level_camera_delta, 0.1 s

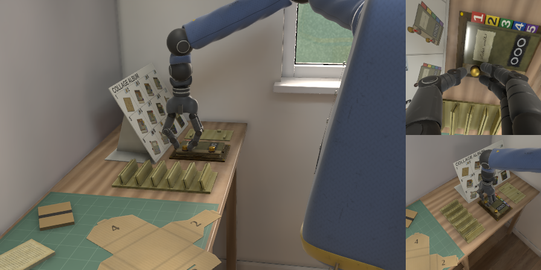R -80 603 1543, 0 100 1, 100 0 -10, 27, tips 0 -25 177, 15 24 178, -15 24 178. Base. Camera 654, -1 35 94, 100 2 0

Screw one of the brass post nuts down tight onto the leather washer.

R500500499500452500500t500500500i500500500m500500500
